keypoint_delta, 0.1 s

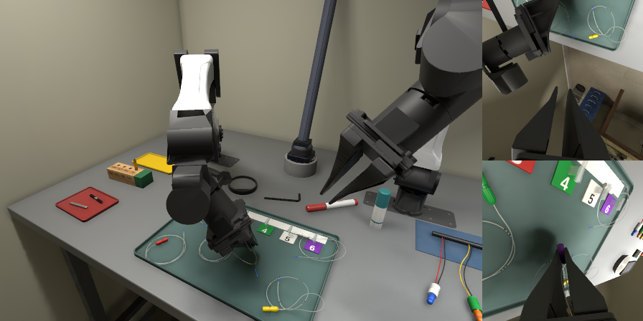R 18 384 403, 58 80 -14, 81 -55 18, 7. L 121 213 313, -70 70 -11, 58 47 -67, 14. Camera 422, 0 46 89, 100 1 0

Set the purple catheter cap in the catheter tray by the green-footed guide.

R500499499502498502494504500 L500500500497498503502502497
